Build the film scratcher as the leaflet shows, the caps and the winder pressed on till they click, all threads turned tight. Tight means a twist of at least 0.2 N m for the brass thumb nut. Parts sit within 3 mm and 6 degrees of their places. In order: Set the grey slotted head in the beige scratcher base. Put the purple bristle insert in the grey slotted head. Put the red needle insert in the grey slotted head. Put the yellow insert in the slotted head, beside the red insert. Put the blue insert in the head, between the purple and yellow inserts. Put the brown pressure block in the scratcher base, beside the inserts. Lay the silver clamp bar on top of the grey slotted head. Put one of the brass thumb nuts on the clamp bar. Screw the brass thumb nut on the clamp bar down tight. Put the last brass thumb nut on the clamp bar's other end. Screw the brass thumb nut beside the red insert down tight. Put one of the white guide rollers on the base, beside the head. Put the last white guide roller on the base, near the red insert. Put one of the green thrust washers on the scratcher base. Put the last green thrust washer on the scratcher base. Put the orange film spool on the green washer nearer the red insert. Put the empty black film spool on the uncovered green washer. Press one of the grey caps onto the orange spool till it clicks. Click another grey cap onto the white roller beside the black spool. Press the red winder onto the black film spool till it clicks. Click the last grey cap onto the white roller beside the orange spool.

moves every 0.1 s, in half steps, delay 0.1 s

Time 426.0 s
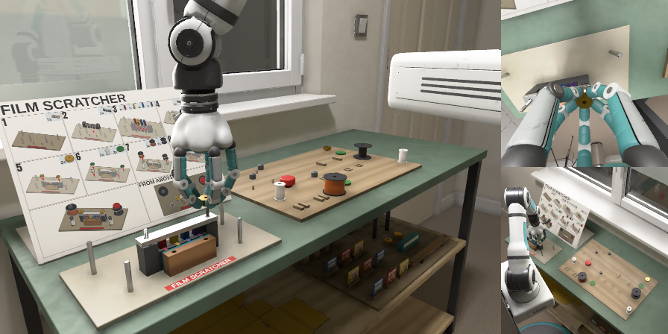C517 R477562402500600500591500458021t500481646i518494646m511515646r490514646l482494646e541419396

hold
hold
R501500501
R501502501
R503504500
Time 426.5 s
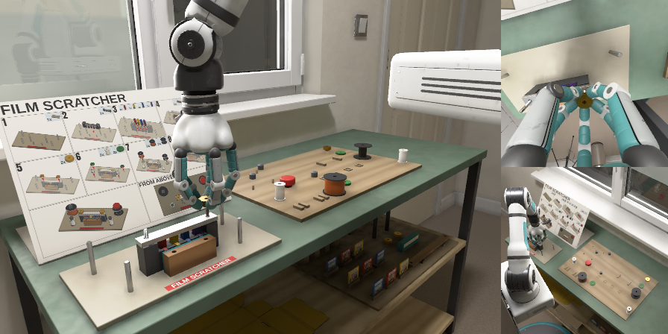C517 R477562402500600500591500458021t500481646i518494646m511515646r490514646l482494646e541419396

R501506499
R501506499
R503506500
hold
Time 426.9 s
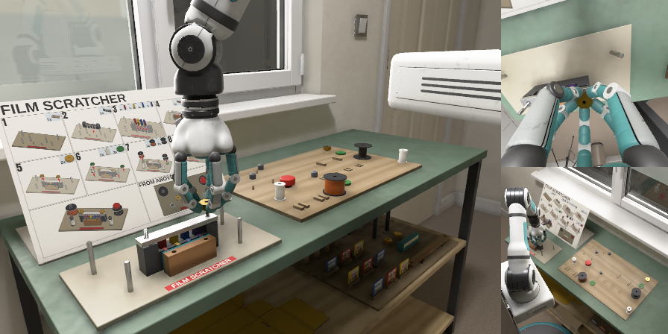C517 R477564402500600500591500458021t500481646i518494646m511515646r490514646l482494646e540420396

hold
hold
R503502500t500512493i482506489m491485490r509486490l518507489
R503504500t500513493i482507489m490484490r510485490l519507489
R501506499
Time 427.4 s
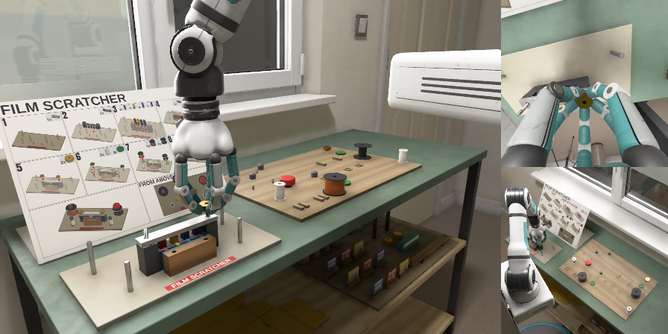C517 R477564402500600500591500458021t500481646i518494646m511515646r490514646l482494646e540421397

R501506499500506500500i482507489l519506488
R501502501500542500500
R501498501500580500500
R501498501500598500500
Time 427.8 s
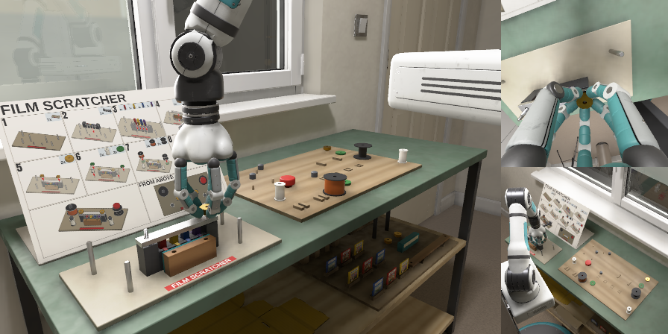C517 R477566402500600500584500446020t500481646i518494646m511515646r490515646l483495646e539422397

R503498500500602500500
R503498500500604500500
R503498500500604500500
R503498500500606500500i482508489m489484489r509484490l519505489
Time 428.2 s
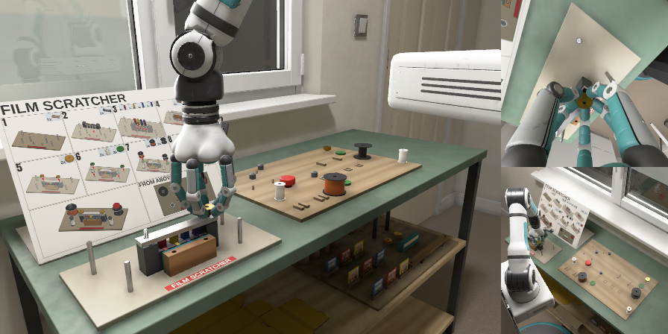C517 R477566402500600500525500403020t500481646i518493646m511515646r490515646l483495646e539422397

R503498500500606500500
R503498500501606499500
R503498500501606499500
R501498499500608500500
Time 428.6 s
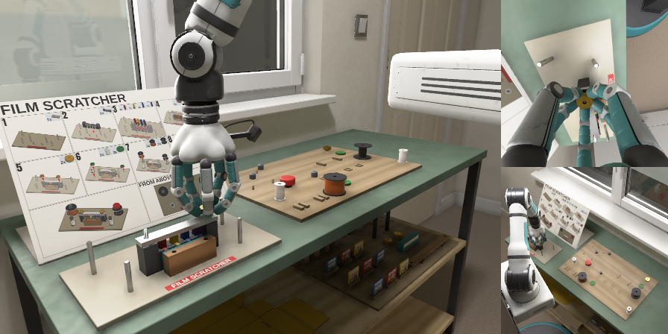C517 R477566402500600500448500415020t500481645i518494646m511515646r490515646l483494646e539422397

R501498499500608500500
R503498500500606500500
R501498499500606500500
R501498499500606500500
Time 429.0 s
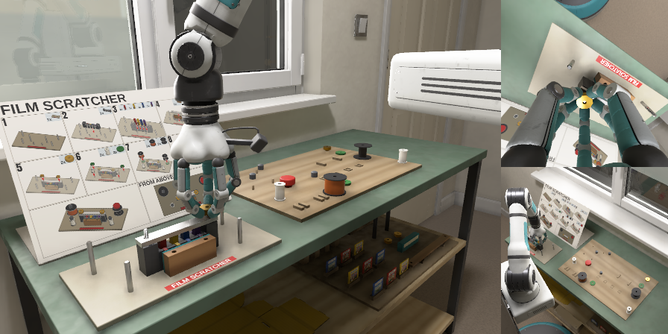C517 R477566402500600500402500478020t500481646i518494646m511515646r490514646l483494646e539422397

R501498499501606501500
R501498499501606501500l519507488
R501498499500608500500
R501498499500608500500
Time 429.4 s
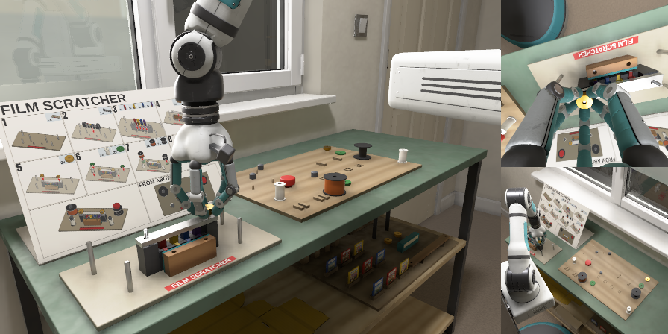C517 R477566402500600500416500555020t500481646i518494646m511515646r490514646l483494646e539422397

R501498499500606500500
R501498499499606501500
R501498499500606503500
R501498499501608501500
